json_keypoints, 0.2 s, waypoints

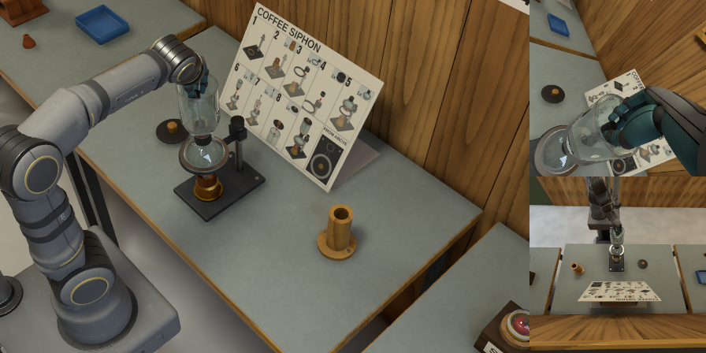R 445 158 333, 6 4 -100, 83 55 7, 13, tips 12 26 105, 18 53 106, 3 50 105. Base. Camera -95 -635 1178, 44 48 -76, 74 -68 0
{"arm": {"points": [438.1, 153.0, 453.2, 431.5, 148.7, 332.3, 459.0, 166.9, 334.7], "thumb": [12.3, 26.1, 105.0], "index": [18.4, 53.2, 105.8], "middle": [2.9, 50.3, 105.0]}, "base": [0.0, 0.0, 0.000]}

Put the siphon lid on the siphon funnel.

{"arm": {"points": [437.9, 152.0, 468.7, 429.9, 146.7, 347.7, 460.2, 166.9, 350.3], "thumb": [12.4, 23.9, 104.0], "index": [18.4, 54.9, 105.7], "middle": [2.9, 52.3, 105.0]}, "base": [-0.2, 0.0, 0.000]}
